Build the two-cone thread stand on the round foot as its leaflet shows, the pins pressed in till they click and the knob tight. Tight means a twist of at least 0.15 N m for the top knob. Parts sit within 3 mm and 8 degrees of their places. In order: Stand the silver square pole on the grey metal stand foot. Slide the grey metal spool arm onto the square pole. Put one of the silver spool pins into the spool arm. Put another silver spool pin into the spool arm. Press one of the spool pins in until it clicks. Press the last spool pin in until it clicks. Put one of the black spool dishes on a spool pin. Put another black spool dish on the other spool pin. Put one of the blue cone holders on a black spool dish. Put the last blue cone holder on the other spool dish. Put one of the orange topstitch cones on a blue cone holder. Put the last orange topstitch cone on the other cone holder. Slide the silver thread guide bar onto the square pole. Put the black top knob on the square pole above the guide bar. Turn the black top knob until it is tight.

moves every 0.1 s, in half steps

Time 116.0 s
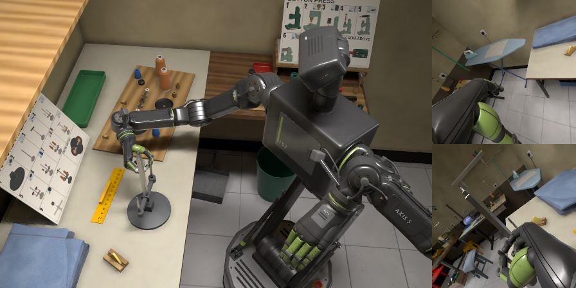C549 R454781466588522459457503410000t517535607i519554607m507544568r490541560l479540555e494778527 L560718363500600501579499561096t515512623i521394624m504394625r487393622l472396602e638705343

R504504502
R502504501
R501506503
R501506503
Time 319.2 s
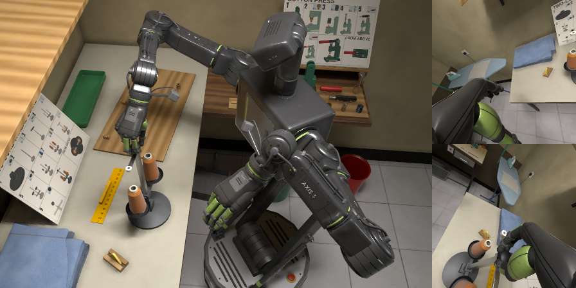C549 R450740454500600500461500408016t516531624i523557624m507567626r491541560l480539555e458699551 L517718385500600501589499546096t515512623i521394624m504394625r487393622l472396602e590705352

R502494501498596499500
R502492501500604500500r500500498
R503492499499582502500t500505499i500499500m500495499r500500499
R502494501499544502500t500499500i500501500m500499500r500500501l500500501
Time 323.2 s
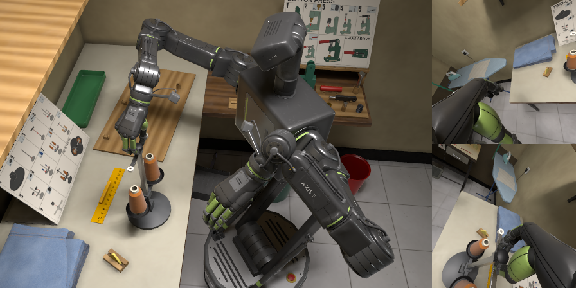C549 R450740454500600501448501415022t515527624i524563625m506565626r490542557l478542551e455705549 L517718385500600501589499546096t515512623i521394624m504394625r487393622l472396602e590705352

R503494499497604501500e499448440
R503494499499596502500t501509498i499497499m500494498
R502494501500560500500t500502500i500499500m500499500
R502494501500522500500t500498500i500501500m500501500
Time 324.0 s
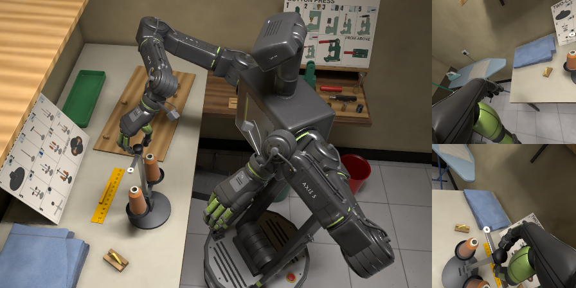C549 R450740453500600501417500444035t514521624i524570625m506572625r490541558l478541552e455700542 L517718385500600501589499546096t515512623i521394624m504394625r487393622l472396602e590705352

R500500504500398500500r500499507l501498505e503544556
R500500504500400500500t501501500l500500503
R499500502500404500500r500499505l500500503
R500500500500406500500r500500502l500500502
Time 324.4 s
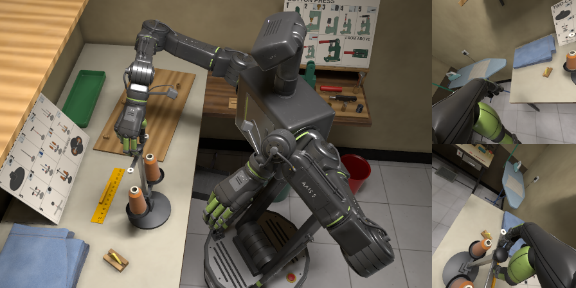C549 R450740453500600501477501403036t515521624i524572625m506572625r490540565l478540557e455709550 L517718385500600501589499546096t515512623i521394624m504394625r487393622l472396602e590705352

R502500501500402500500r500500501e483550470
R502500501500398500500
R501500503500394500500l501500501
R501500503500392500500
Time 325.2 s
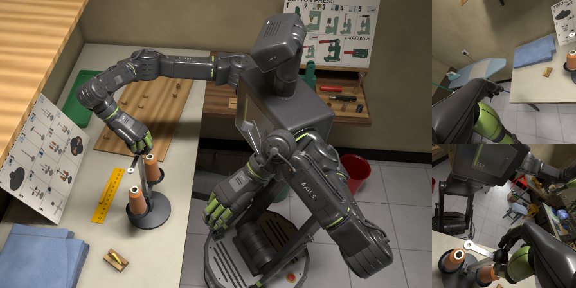C549 R450740453501600499596499471028t515525624i524568625m506568625r490540566l479539560e450717521 L517718385500600501589499546096t515512623i521394624m504394625r487393622l472396602e590706352

R500498504501520503500t500499500i500496500m500496500e499492517
R500500504501570503500i500495500m500501500
R499498506499600502500t500503499i500499500m500499500
R500498504499610502500t501511498i500499499m500497499r500500499l500500499e511494597
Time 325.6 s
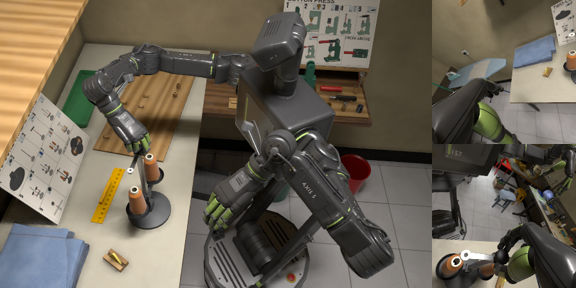C549 R450740453500600500576501435026t515525624i524564625m506567625r490540566l479539560e450717532 L517718385500600501589499546096t515512623i521394624m504394625r487393622l472396602e590705352

R501496503497610501500t501515497i499496498m500494498r500500497l500500497
R502496501497606501500t501514496i499495498m500492497l501500497
R502496501497604501500t501513497i499495499m500491497r500500497l501501497e519470555
R502494501498600499500r500500497l501501497
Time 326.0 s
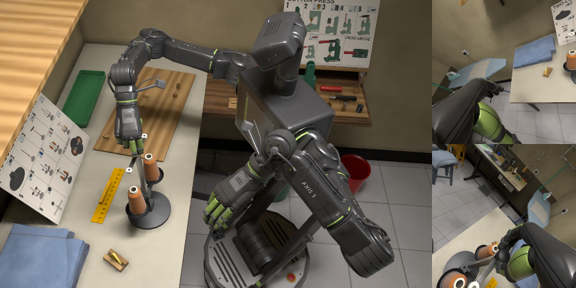C549 R450740453499600501505501400021t515529624i524563624m506567625r490540563l479539556e454712548 L517718385500600501589499546096t515512623i521394624m504394625r487393622l472396602e590705352

R502494501498596499500
R502494501497596501500r500500497l500500498
R504494500497596501500e503454473
R503494499498600499500r500501497l500500498
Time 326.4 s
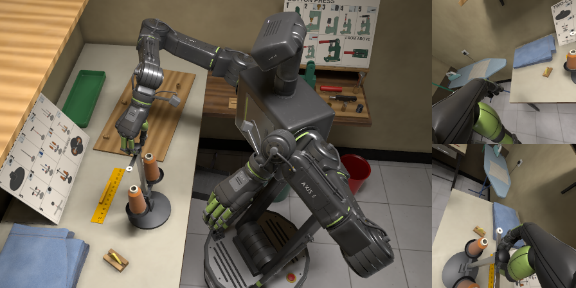C549 R450740454500600501438501421021t515529624i524563625m507567626r490540559l479540553e455704548 L517718385500600501589499546096t515512623i521394624m504394625r487393622l472396602e590705352

R503494499498604499500t501510497m499492497
R503494499497576501500t500504499i500498500m500497499r500501500l501500500e500462441
R502494501499536502500t500499500i500501500m500501500r500499502l500500501
R500494504500506500500t500498500i500503500m500503500
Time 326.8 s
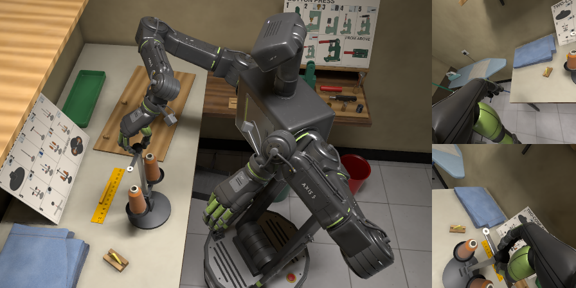C549 R450740453500600500407500464023t515527624i524563625m507568626r490540559l479540553e456696537 L517718385500600501589499546096t515512623i521394624m504394625r487393622l472396602e590705352

R501496507500488500500t500496500i500505500m500504500
R502498505501454498500t500494500i500507500m500505499r500500502l500500502
R501500503503416499500m500502499l501498503
R498500504502400501500r500500502l501498503
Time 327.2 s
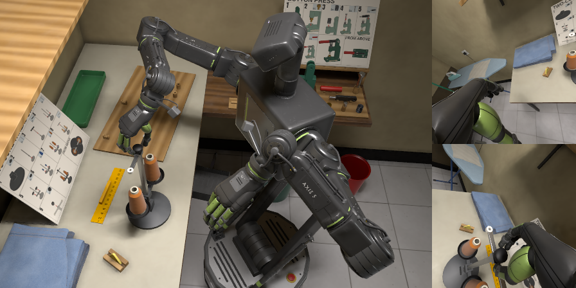C549 R450740453501600501424501435035t515522624i524570625m506573625r490540561l479539555e455701544 L517718385500600501589499546096t515512623i521394624m504394625r487393622l472396602e590705352

R500500504500400500500t500499500i500502500r500500502l501499502e502542549
R501500503498404499500r500500502l500500502
R500500500498404499500r500500502
R500500500500402500500r500500502e484550477
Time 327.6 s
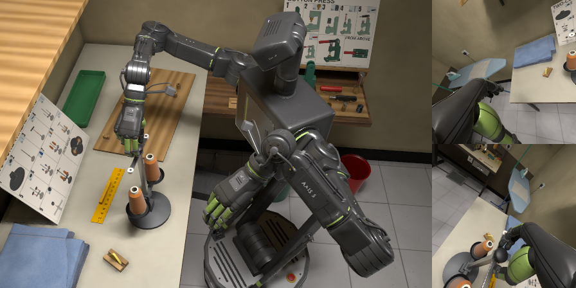C549 R450740453500600500487501401036t515521624i524572625m506573625r490539563l479538558e455710550 L517718385500600501589499546096t515512623i521394624m504394625r487393622l472396602e590705352

R501500503500400500500l500501501
R503502503500396500500r500501502
R502500501502394501500l500501501
R504500500502390501500t500505500i500496500m500496500l500500501e487502408
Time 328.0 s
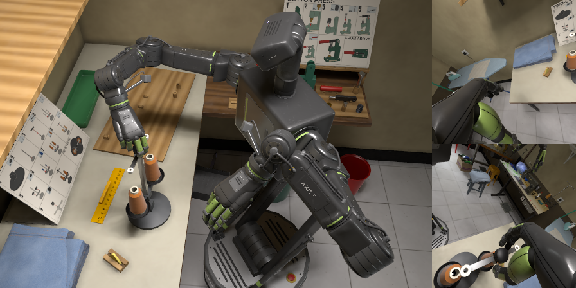C549 R450740454500600500552500414037t515521624i524572625m506573625r490540565l479539559e451717537 L517718385500600501589499546096t515512623i521394624m504394625r487393622l472396602e590705352

R504498500500388500500
R504498502500402500500t500505500i500496500m500496500
R504500502502444501500t500504500i500496500m500496500
R501498503501484503500t500499500i500496500m500496500
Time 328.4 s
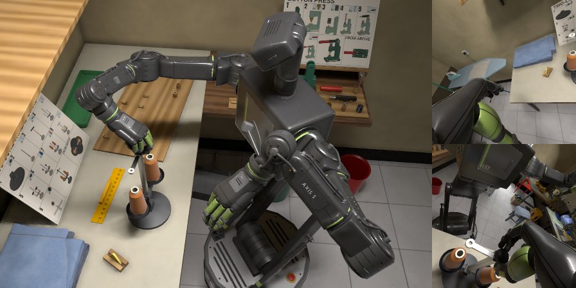C549 R450740453501600500596499472027t515526624i524568625m506568625r490540566l478539559e450717520 L517718385500600501589499546096t515512623i521394624m504394625r487393622l472396602e590705352

R499498506501502503500i500496500m500501500
Ri500496500m500501500
Ri500496500
R502498501500500500500i500495500
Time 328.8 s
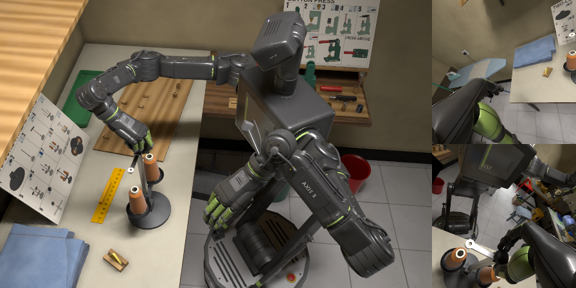C549 R450740453500600500596500473027t515524625i524563625m506568625r490540566l478539559e450717520 L517718385500600501589499546096t515512623i521394624m504394625r487393622l472396602e590705352

Rt501506499i500499500m500498500
Rt501511498i499498499m500496499r500500497l501501498
hold
Rt501509498i499494498m500496499r500500497l501500497
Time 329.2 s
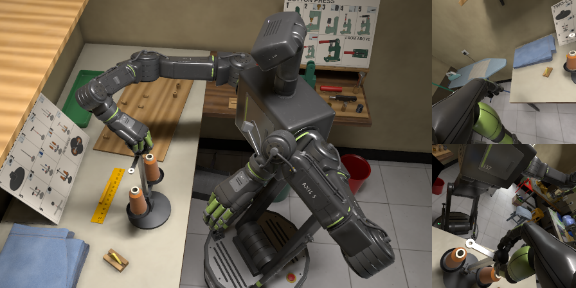C549 R450740453500600500596500474023t515527624i524564626m506566625r490540564l479540558e450717520 L517718385500600501589499546096t515512623i521394624m504394625r487393622l472396602e590705352

R500498504500528500500t501510498i499493498r500500497l500500498e500496529
R500498504499574502500l500500498
R500496504499602502500m500496498r500500497l500500498
R500496504497608501500t502512497i499493498m499495498l500501498e511496597
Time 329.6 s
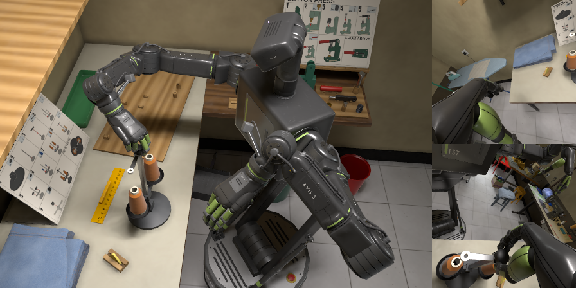C549 R450740453499600501575501433023t514526624i524563625m507566625r491540561l479540555e450717533 L517718385500600501589499546096t515512623i521394624m504394625r487393622l472396602e590705352

R500496504497606501500t502514497m499494498r499500497l500501498
R501496503497606501500t502515496l500501498
R503494499497604501500i499492497r500501498l500501498e520468557
R504494500497598501500l500501498
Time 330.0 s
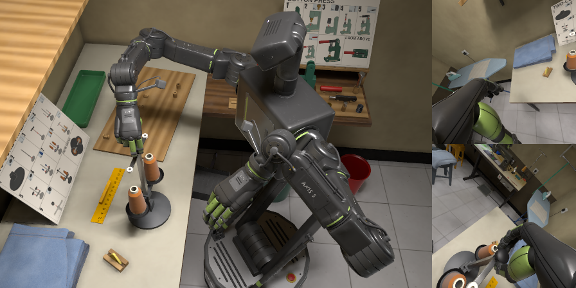C549 R450740453500600501505501400022t514527624i524563625m506566625r490540558l478541552e454712548 L517718385500600501589499546096t515512623i521394624m504394625r487393622l472396602e590705352

R504494502497594501500
R502494501496596498500i498492498r499501499
R502494501496596498500e502456470
R503494499498600499500
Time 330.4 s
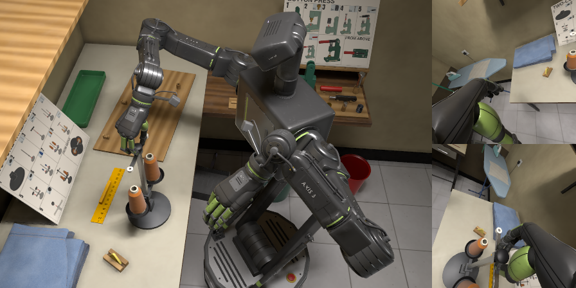C549 R450741454501600500438501421022t514527624i524563625m506566625r490542556l478542551e455704548 L517718385500600501589499546096t515512623i521394624m504394625r487393622l472396602e590705352

R503492499500602500500t502511497i499493498m500495498r500501499
R503492499499572502500t501504499i500497499m500498499r500501500
R502492501499532502500t500499500i500501500m500501500r500499500
R503494503500504500500t500497500i500503500m500503500r500499500
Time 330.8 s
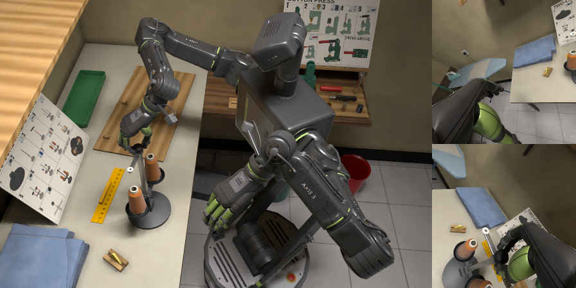C549 R450740453500600500408500461024t514526624i524563626m506567625r490542556l478542551e455697538 L517718385500600501589499546096t515512623i521394624m504394625r487393622l472396602e590705352

R502496505500486500500t500496500i500505500m500505500e503498512
R501500507503448499500t500495500i500508500m500506500r500499504l500499501
R500500504503412499500t501497500m500503500l501498505
R498500504500400500500t501499500r500499507l500499504
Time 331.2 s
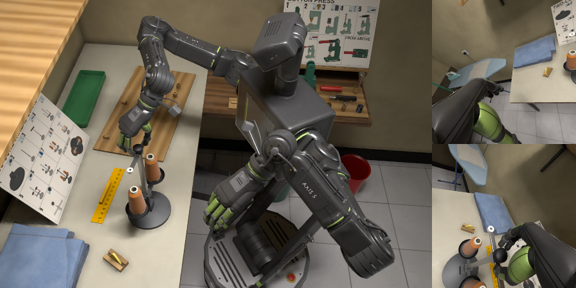C549 R450740453500600501427501432036t514521624i524572626m506573625r490540559l478540553e455701545 L517718385500600501589499546096t515512623i521394624m504394625r487393622l472396602e590705352

R498500504500402500500i499501500l501498504
R501500503500404500500r500500504l501498503
R502498501500404500500l501499503
R502500501500402500500r500500502
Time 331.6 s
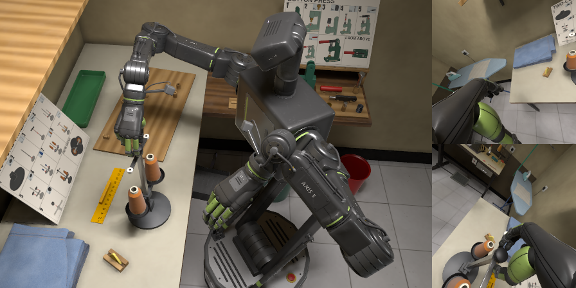C549 R450740453500600501491501400037t515521624i523573626m506573625r490540565l479538558e454711550 L517718385500600501589499546096t515512623i521394624m504394625r487393622l472396602e590705352

R502500501500400500500
R501500503500396500500l500501501
R501500503500392500500
R502500501500390500500t500505500i500494500m500495500
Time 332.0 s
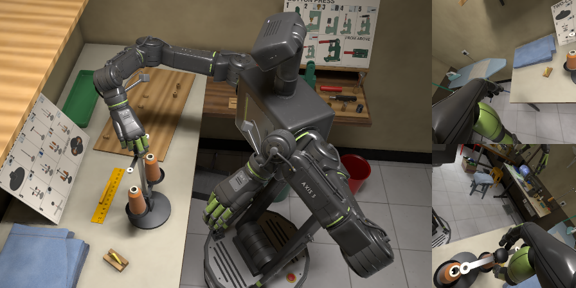C549 R450740454500600500564500423037t515521624i523573626m506573625r490540566l479539559e451717537 L517718385500600501589499546096t515512623i521394624m504394625r487393622l472396602e590705352

R504500500502390501500e493496394
R504498500502404501500i500494500m500495500
R504496502502448501500t500504500i500494500m500495500
R502498505502502501500t500504500i500494500m500495500
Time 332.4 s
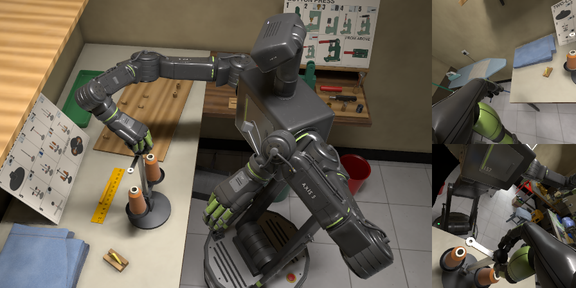C549 R450740453501600500597499476026t515525624i523566626m506566625r490540566l479539559e450717520 L517718385500600501589499546096t515512623i521394624m504394625r487393622l472396602e590706352

R499500506501556503500t500501500i500498500m501500500
R499498506499594502500t501506499i500497499m500498499r500501499e502500593
R499498506497610501500t502512497i499495498m500496498r500500497l500500497
R500498504497610501500t503516496i499493498m500494498
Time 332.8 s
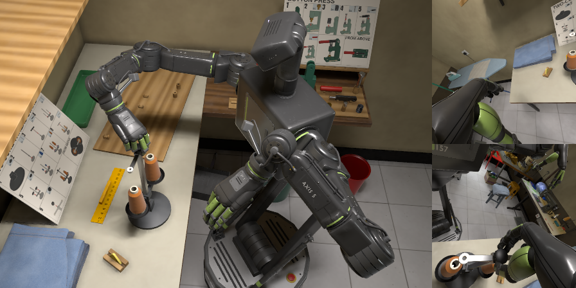C549 R450740453500600500575500434024t514526625i524564626m506566625r490540566l479539559e451716536 L517718385500600501589499546096t515512623i521394624m504394625r487393622l472396602e590705352

R502496501497608501500t503514496m500494497r500500497l501500497e519478579
R503496499497606501500t503515496i499491497m500492497r500500497l501501498
R502496501497602501500r500500497l501501498
R502494501497598501500r500500497l500500498
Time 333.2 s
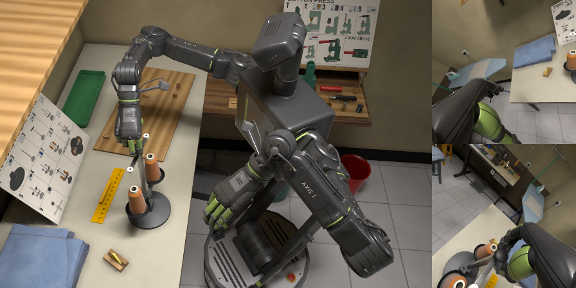C549 R450740454499600501495501400022t515527624i524564626m507565625r490540561l479540555e454711550 L517718385500600501589499546096t515512623i521394624m504394625r487393622l472396602e590705352

R502494501498596499500r500500497l500500498
R504494502498596499500
R504494500497598501500r500501498l500501498e501450459
R503494499497604501500
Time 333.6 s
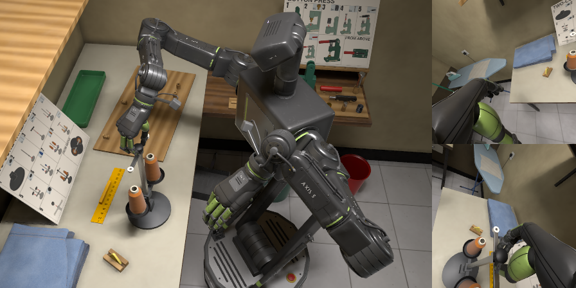C549 R450740454500600501430500429022t515527624i524564625m507565625r490540558l479541553e455702546 L517718385500600501589499546096t515512623i521394624m504394625r487393622l472396602e590705352

R503492499497586501500t501507498i499496499m500496499
R503492499500546500500t500501500i500499500m499500500r500499501l500499501
R501494503500514500500t500498500i500502500m500502500
R502496505500494500500t500496500i500504500m500504500
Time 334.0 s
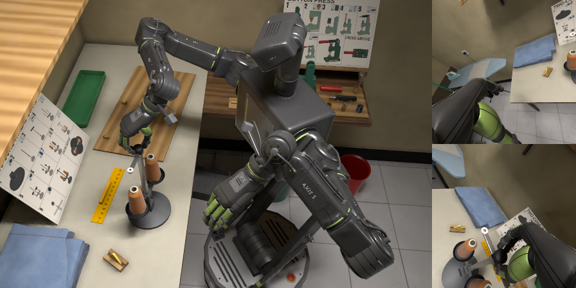C549 R450740453500600500407500462026t514525624i525565626m506566625r490540558l478540553e455697537 L517718385500600501589499546096t515512623i521394624m504394625r487393622l472396602e590705352

R502498505500464500500t501494500i500508500m500506500r500500502l500500502
R502500505503426499500t500496500i499507500r500500503e501530555
R500500504503402499500t500499500i499504500
R498498504500400500500i499500500r500500502l500500502
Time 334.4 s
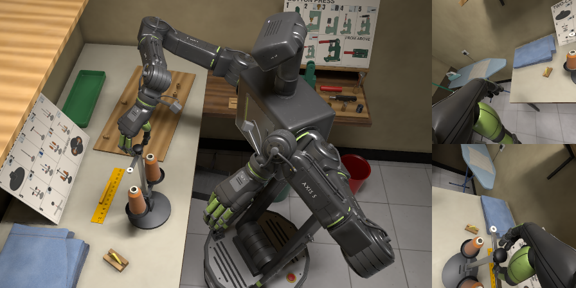C549 R450740453500600501428501431037t515521624i524573626m506572625r490539561l478540555e455703547 L517718385500600501589499546096t515512623i521394624m504394625r487393622l472396602e590705352

R499500502498402499500r500500502
R501500503498404499500r500500502
R501500503500404500500r500500502l500500502
R502500501502402501500r500500502
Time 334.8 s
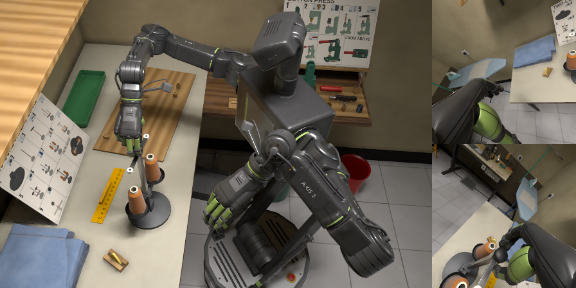C549 R450740454500600500502500400036t515521624i523572626m506572625r490539564l478540557e454712549 L517718385500600501589499546096t515512623i521394624m504394625r487393622l472396602e590705352

R502500501500396500500r500501503l501499503
R502500501500394500500
R502500501500390500500t500504500i500495500m500496500
R504500502502388501500t500505500i500494500m500495500
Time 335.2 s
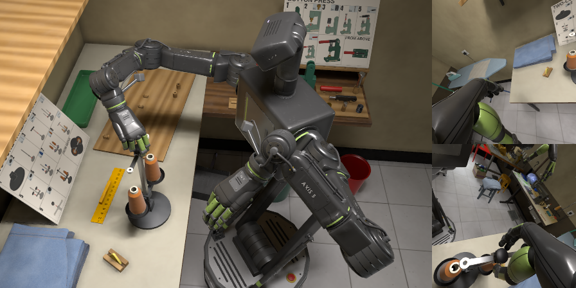C549 R450740453500600500573500431034t515522624i523571626m506571625r490540566l479539560e450717534 L517718385500600501589499546096t515512623i521394624m504394625r487393622l472396602e590705352

R504500502502392501500t500505500i500493500m500495500e498492394
R504498502500430500500t500504500i500493500m500495500
Rt500499500i500493500m500495500
R502496505501500503500t500501499i500497499m500499499
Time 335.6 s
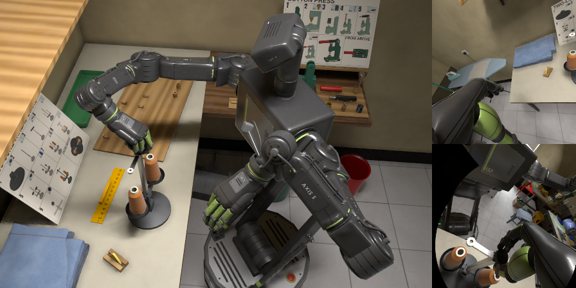C549 R450740453501600499597499477025t515525625i524564626m506566626r490540566l479539560e450717520 L517718385500600501589499546096t515512623i521394624m504394625r487393622l472396602e590705352

Rt500509498i499497498m500498498r500500499l500500499
Rt501516496i499496498m500497498r500500497l500500497
Rt501517496i499493498m500494498l501500497
Ri499492498r500500497
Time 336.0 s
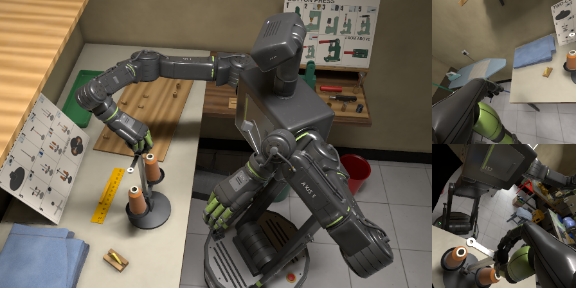C549 R450740453500600500597500475023t515527624i524564626m506566625r491540564l479539557e450717520 L517718385500600501589499546096t515512623i521394624m504394625r487393622l472396602e590705352

Rt501514497r500500497l501501498
Rl500500498
R503496503r500500497l500500498
Rl500500498
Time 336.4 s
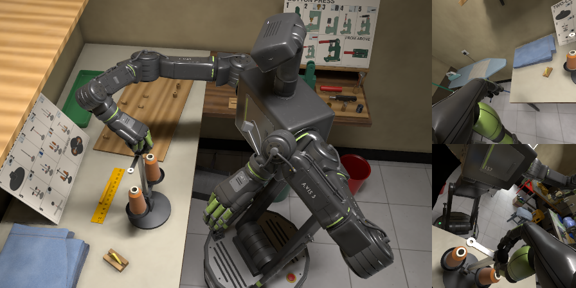C549 R450740453500600500597500475022t515527624i524564626m506566625r491540561l479539555e450716520 L517718385500600501589499546096t515512623i521394624m504394625r487393622l472396602e590705352

Rr499500497l500501498
hold
hold
R501496503500546500500t501514496r500501498l500501498
R500496504500590500500e500502583
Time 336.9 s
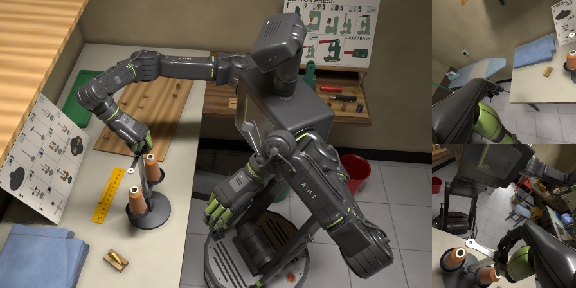C549 R450740453500600500593500463022t515527624i524563626m506566625r490540558l478541552e450717523 L517718385500600501589499546096t515512623i521394624m504394625r487393622l472396602e590705352

R501496507497608501500
R501494507497610501500r500502499
R501494503497608501500e517482583
R502494501497604501500
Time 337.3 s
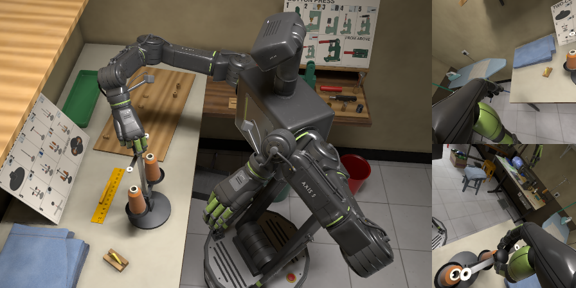C549 R450740454499600501537501407022t515527624i524563626m506566625r490542556l478541551e452715544 L517718385500600501589499546096t515512623i521394624m504394625r487393622l472396602e590705352

R503492499497600501500
R503492499497598501500
R502492501497596501500e511458509
R504492502496596498500e507454490
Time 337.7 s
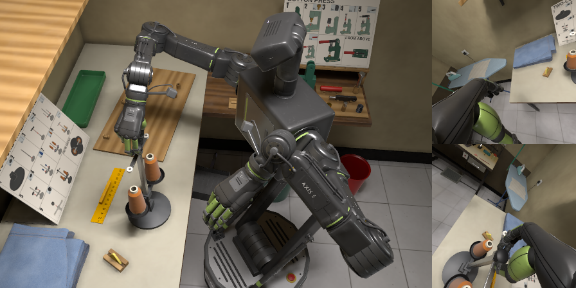C549 R450740454499600501465501406022t515527624i524564626m506566625r490543556l478541551e455708550 L517718385500600501589499546096t515512623i521394624m504394625r487393622l472396602e590705352

R504492502498598499500
R503492499498604499500
R503492499497592501500t502508498i499495498m500496498
R503492499499554502500t500501500i500499500m500499500
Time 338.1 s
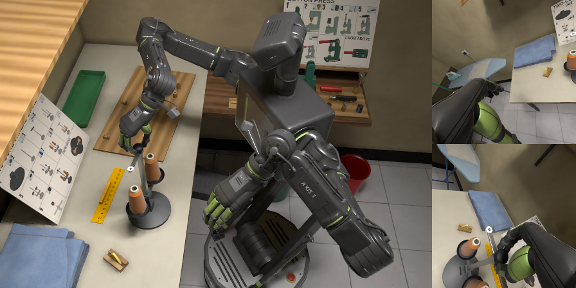C549 R450740453500600500412500453023t515527624i524564626m506566625r490543556l478541551e455699540 L517718385500600501589499546096t515512623i521394624m504394625r487393622l472396602e590705352

R501492503t500498500i500502500m500502500
R499494506500498500500t500497500i500504500m500504500
R501500507501474498500t500494500i500509500m500507500r500499501l500499501
R501502507501432498500t500496500m500504500r500497503l501498503e503528552
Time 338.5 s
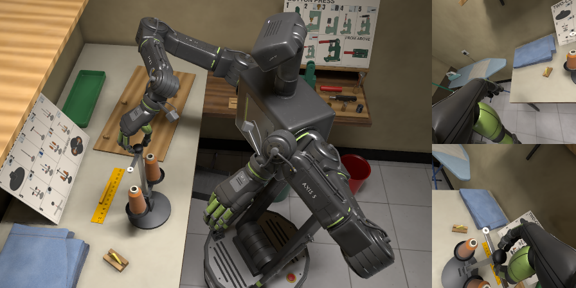C549 R450739453500600500412500453032t514523624i524569626m507571626r490542556l478541551e455699540 L517718385500600501589499546096t515512623i521394624m504394625r487393622l472396602e590705352

R500502504501404498500i500504500r500498506l500499505
R500500504500400500500t501500500l500499503
R498500504500402500500r500500503l500500502
R499500502500404500500r500500502l501500502
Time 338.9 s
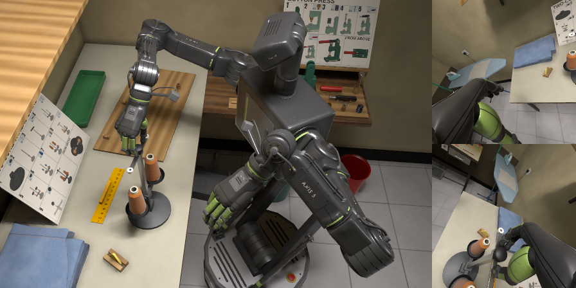C549 R450740454500600501465501406037t515521624i524573626m507572625r490540562l478539555e455708550 L517718385500600501589499546096t515512623i521394624m504394625r487393622l472396602e590705352

R502500501500404500500r500500502e487548485
R502500501500400500500r500500502l500500502
R502500501500394500500r500500502l500500502
R502500501500390500500r500500502
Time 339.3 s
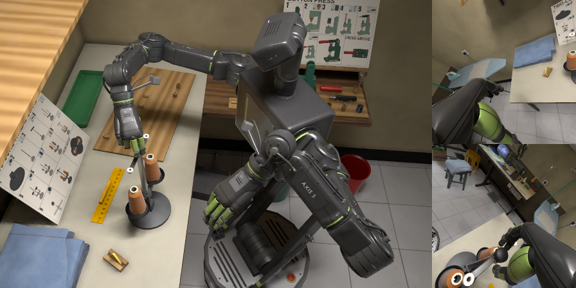C549 R450740454500600501529501404037t515521624i524573626m507572625r490540564l479539558e452717543 L517718385500600501589499546096t515512623i521394624m504394625r487393622l472396602e590705352

R504500502500390500500t500503500i500496500m500497500l500500502e485504412
R504500502500390500500t500505500i500493500m500495500
R504498502502392501500t500505500i500493500m500495500
R504500502502426501500t500505500i499493500m500494500e503490427
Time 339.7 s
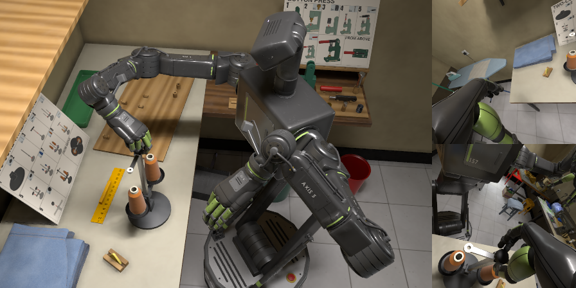C549 R450740454501600500594499467027t515525625i524567626m507568626r490540566l478539560e450717523 L517718385500600501589499546096t515512623i521394624m504394625r487393622l472396602e590705352

Rt500505500i499493500m500494500
R500498504499530502500t499499500i500493500m500500499
R499498506499580502500t499506499i500497499m500498499l501500499
R499498508499606502500t501513497i499496498m500495498r500500498l501500498e504500598
